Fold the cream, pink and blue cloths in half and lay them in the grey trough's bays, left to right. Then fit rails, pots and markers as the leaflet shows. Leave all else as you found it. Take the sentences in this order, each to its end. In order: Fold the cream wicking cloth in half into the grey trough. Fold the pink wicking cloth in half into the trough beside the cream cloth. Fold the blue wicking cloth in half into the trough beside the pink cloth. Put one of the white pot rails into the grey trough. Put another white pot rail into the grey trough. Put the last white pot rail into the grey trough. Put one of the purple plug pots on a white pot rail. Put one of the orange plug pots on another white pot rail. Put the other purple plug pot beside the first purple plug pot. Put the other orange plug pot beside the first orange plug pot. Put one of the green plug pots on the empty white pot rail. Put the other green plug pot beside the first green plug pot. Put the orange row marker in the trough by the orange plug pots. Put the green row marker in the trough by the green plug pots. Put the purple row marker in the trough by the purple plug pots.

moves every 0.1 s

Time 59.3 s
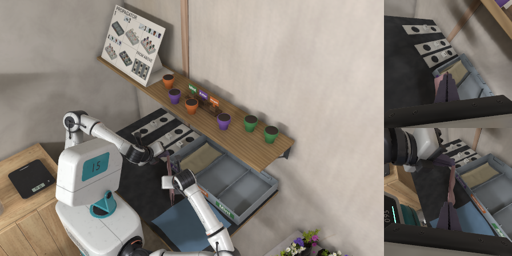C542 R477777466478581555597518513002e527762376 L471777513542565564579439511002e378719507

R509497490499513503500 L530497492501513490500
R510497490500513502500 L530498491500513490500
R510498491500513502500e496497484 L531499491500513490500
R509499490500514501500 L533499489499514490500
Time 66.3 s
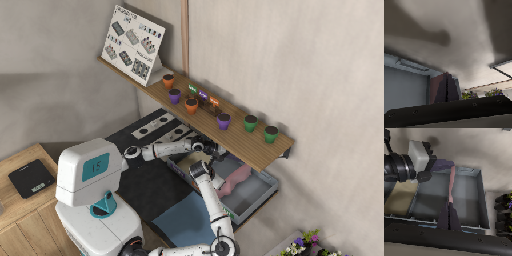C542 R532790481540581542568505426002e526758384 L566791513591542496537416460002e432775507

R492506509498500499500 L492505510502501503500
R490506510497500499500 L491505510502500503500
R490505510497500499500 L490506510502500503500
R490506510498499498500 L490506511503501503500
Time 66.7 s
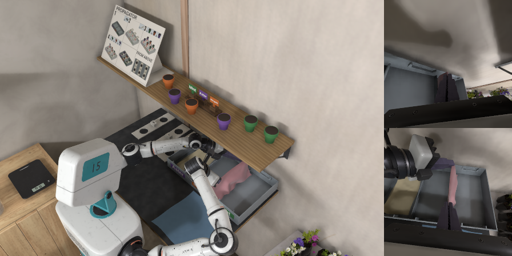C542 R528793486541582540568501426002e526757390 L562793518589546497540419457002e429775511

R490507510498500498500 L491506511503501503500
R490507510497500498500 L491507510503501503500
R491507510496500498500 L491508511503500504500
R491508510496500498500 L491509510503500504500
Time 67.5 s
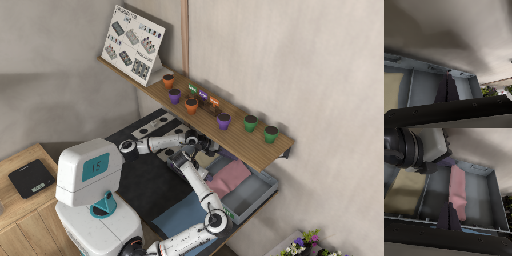C542 R520800494548582531567488427002e522754406 L554801526583556500548429448002e425775517

R492509509495500496500 L492510510503500504500
R492509508495500497500 L492509509504500504500
R493509508496500497500e492497517 L493508507504501504500
R493509507496500497500e491496516 L494508507503501504500
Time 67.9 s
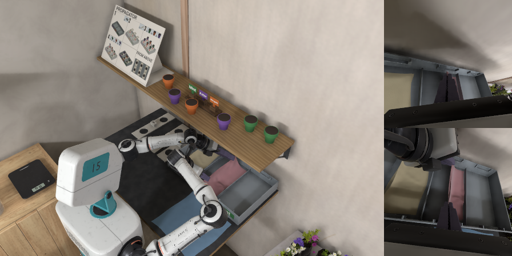C542 R516804498552581525566479428002e518753415 L551804530580560502551435444002e424775518

R493509507496500497500 L494509508503500504500
R494509507496500497500 L494509507503500504500
R494508506496500497500 L494509507503500504500
R494508506496500497500 L494508506503500503500
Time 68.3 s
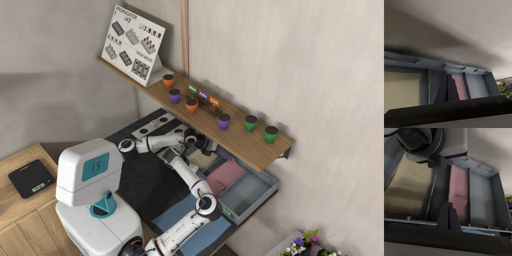C542 R514808501556580520565472430002e514753422 L548808533576565505555441441002e423775518

R495508505496500497500 L495507505503500503500
R495507505497500497500 L496507505503500503500
R496506504497500498500 L497506504503500503500
R498504502 L498504503
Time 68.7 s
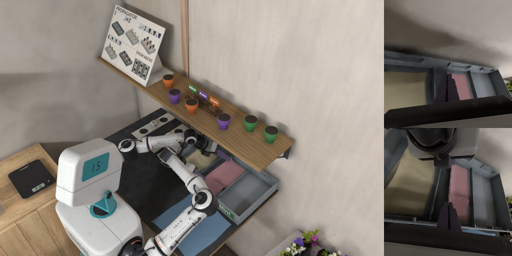C542 R512811503559579516564466431002e511753428 L547811535573568508557445439002e423775518

hold
hold
hold
R500499500500500500506 L500499500500500500510
R500498500500500500511 L500498500500500500511
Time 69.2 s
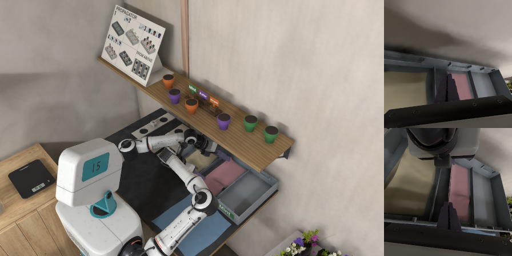C542 R512811503559579516564466431002e511753428 L546811535573568508557445439006e423775518

R500497500 L500497500
R500497500500500500518 L500497499500500500507
R500497500
R499497500 L500497500
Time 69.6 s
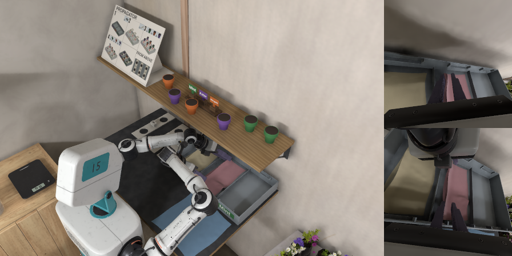C542 R512810503559579516564466431020e510753428 L546810535573568508557445439020e423774518

R497494499 L497494500
R495491498 L493491499
R493489498 L491491499
R493489499 L491491499
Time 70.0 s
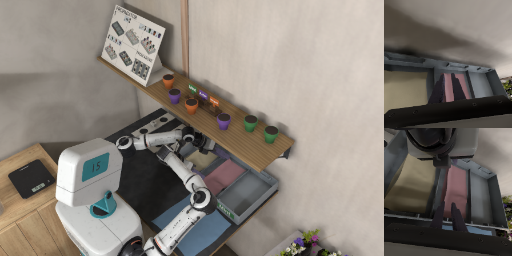C542 R509806502559579516564466431020e509751428 L543806535573568508557445439020e421772521

R493489499 L492490500
R493488497500500500504 L491490499500500500504
R494488494503502502500e498487492 L487492495500499498500
R494488490505503504508e499483485 L482494491501498497508
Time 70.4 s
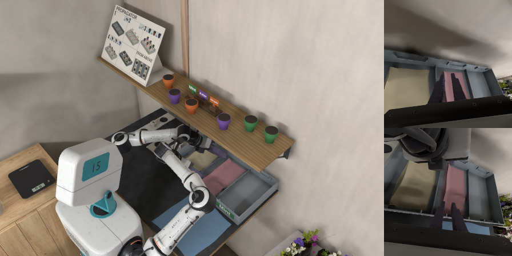C542 R507801501558579517564468430020e508747426 L539803534574567509557445439020e415769525

R494487488506504505500e502487483 L479494489501498496500
R494487488506504505504 L478495489501498496508
R495488488506504505500 L478496490501498497500
R494489486506504505504 L478495488501499498504
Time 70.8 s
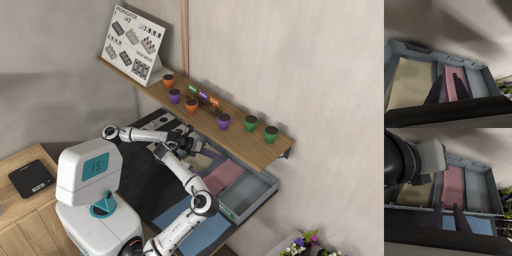C542 R504795495553582522561481423037e510743419 L529800528578561513555443440036e404765532

R495491478506509504500 L473493486504504501500e477487508
R495493469506513504504e502490479 L467493485506510505504
R494494465506515504500e499485475 L463492485507512507500
R494494464506515503504e496482473 L463491484507513508505
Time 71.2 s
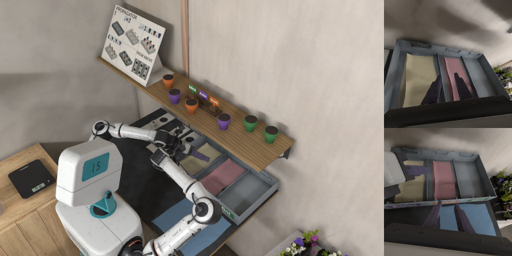C542 R502792481552583520546492411045e512739409 L514797522575565509550452428045e392760536

R494494464506515503500e497485473 L464491483507513508500
R495495465505515504503e499490476 L465492483507513508500
R498497471503515502500e495490483 L469494484507514506500
R500499478501514500500e490487490 L474496484508515504505
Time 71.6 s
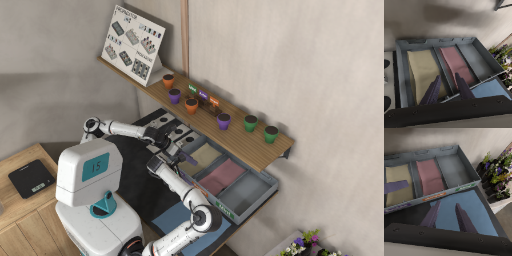C542 R500790467554583514525501403048e510734398 L500794515570571502538465414050e383757538

R501500481499514500500e489488494 L477497483508516504500
R502500481499514500505e489489495 L477497483508516504500
R502500481499513499500e492491495 L477498483508516504500
R501500481500513499500 L477497483508515504505
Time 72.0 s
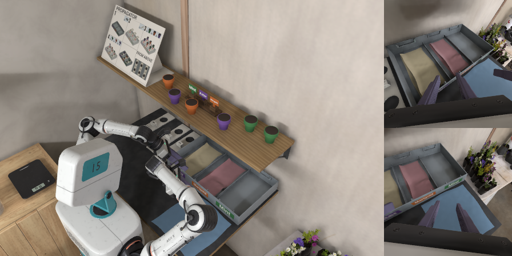C542 R501790459556583503505500400053e506729395 L489792507566575496517479404055e377756539

R501501480500513499500 L477497483508515503500
R501500480500513499505 L477498484507516503500
R500500481499513500500 L477498484507516504500
R501500481499514500500e492493494 L477497483508515504505
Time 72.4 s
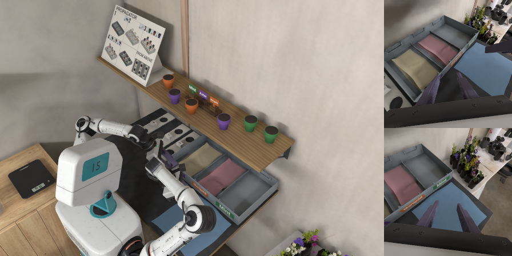C542 R501790450556582491485500401058e505728394 L479791500561579490495491401060e373756539

R501500481500514499500e491492493 L477497484508515503500
R500499482500512499500 L477498485507514503500
R500500489500507500500 L486499491504509502500
R501500496500503500503
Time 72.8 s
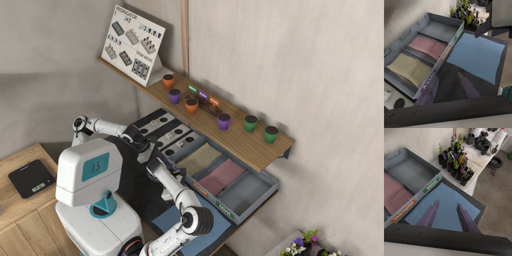C542 R502790444555582484470501404058e502726391 L472790495556582487479500402060e370755539

hold
hold
hold
hold
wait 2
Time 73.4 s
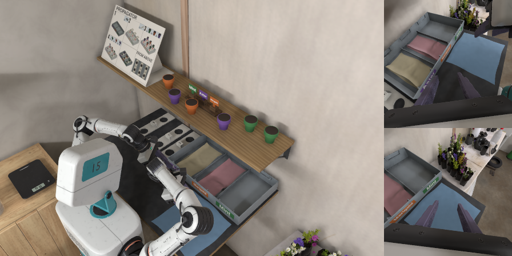C542 R502790444555582483470500405061e502726391 L472790495556582487479499402060e371755539

B498500504
B493500515
R499500500 B486500531
L498499500 B479499546
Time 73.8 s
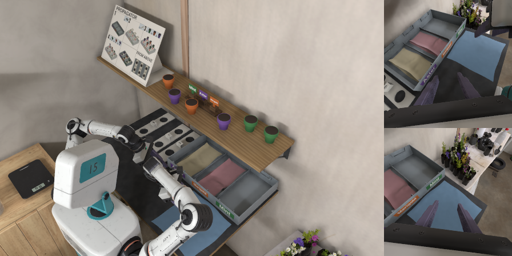C542 R497790448556582487476500403061e501726394 L464790496557582491485499401060e363755535

R499500501500499500500 B474498557
L499499500 B471498565
B469498569
R499499500 B469498568
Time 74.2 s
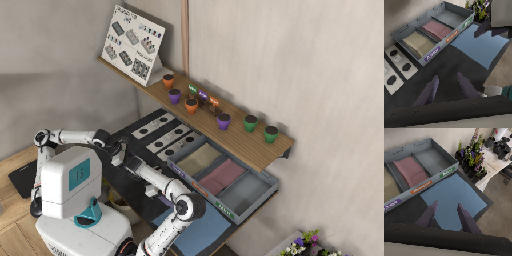C542 R481790456557582498497500400061e497726404 L439790497558582502505499400060e333755516

B472499562
B476499553
B482499541
R501501500 B488499527
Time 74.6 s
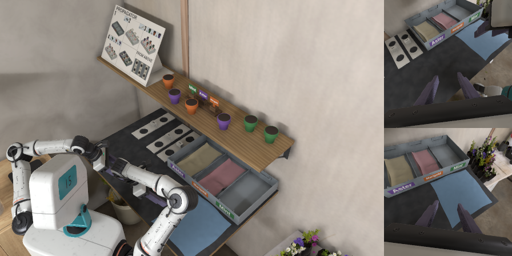C542 R469790460557582507511500401061e491725411 L421790494557582510519499402060e311755495

R502501500
L502501500500500501500 B497500493
B493501478
R501500498500501500500 B486501464
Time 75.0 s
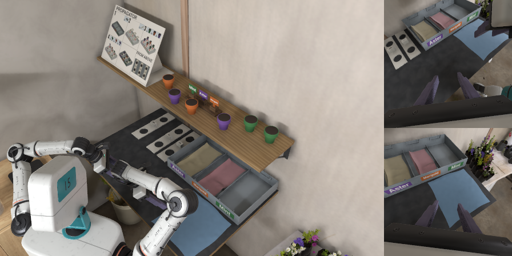C542 R470790455557582505509500400061e491726408 L423790490556582509517499401060e312755493

B481501452
L501499499 B477501442
B475501434
B473502430
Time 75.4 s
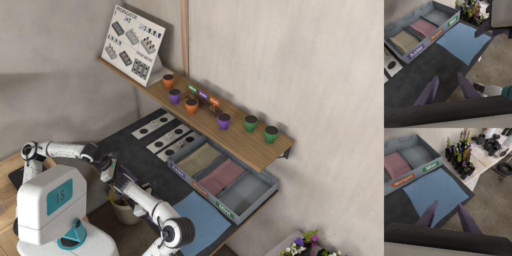C542 R476790428557582494489500401061e488726381 L436790472557582498498499400060e327755496

B473502429
L500500500 B474502432
R500500500 B476501438
B480501447
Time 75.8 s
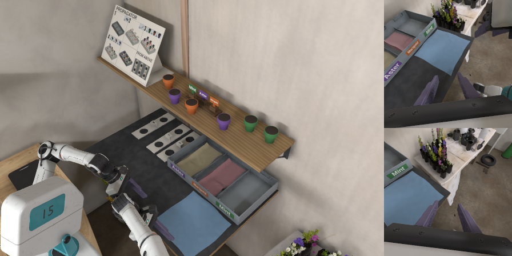C542 R476790400555582483470500405061e478726350 L447790450556582487478499402060e344755496

B484501458
B489500472
R500500501 L499500501 B495500487
R500500502 L499500501 B501500492
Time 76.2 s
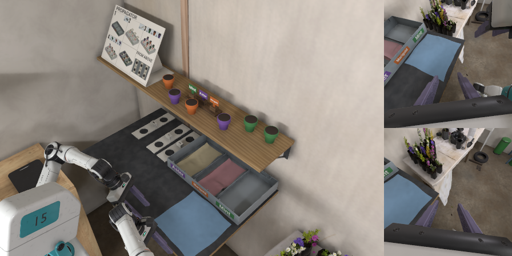C542 R475790389553582479463500407061e471726337 L449790442555582483471500404060e352755494

B507500484
R500500500 B513500469
L502501499 B518499455
R501501499 B521499444
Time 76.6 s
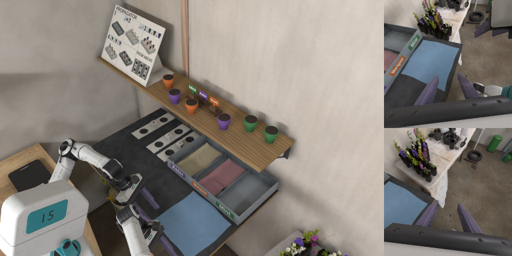C542 R481790383551582473453500412061e472726332 L461790438552582477461499408060e366755499

B524498436
B526498430
B527498429
B527499431
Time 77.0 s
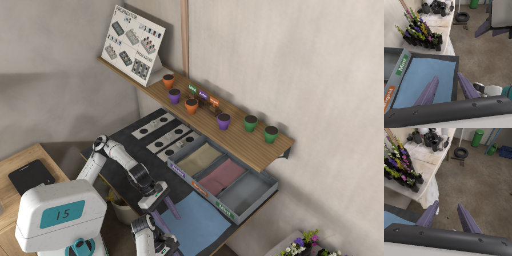C542 R490790366544582463435500424061e471726319 L482790425546582467442499418060e402755504

B525499436
B521499444
B516499456
B512499469
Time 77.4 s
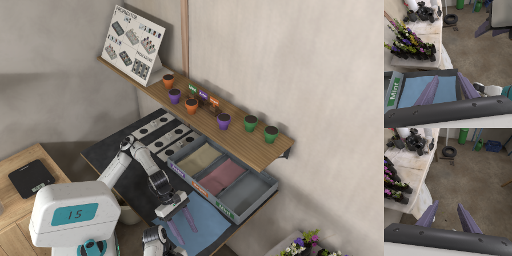C542 R495790353537582457424500435061e468726308 L496790412540582460430499428060e432755503

B506499483
R500499501 L500500501 B504500499
L499499501 B508501517
B517501535
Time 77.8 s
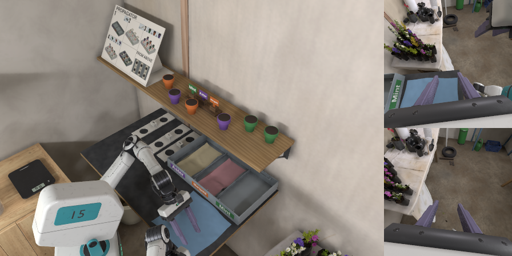C542 R498790356538582457425500434061e470726309 L498790415541582461431500427060e436755503

R502501502 L501501502 B526501549
B532501559
R501500501500499500500 B535502564
R500500501 B535502565
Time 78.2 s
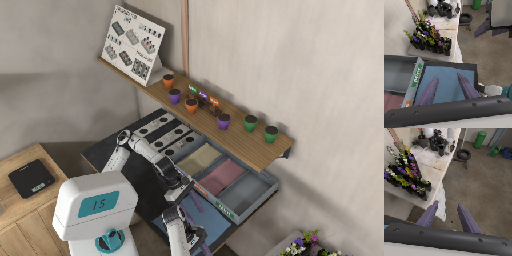C542 R515790380546582465439500421061e494726327 L505790438548582469446499416060e427755513

B532502560
B526501550
R499500499 B519501537
B510500520
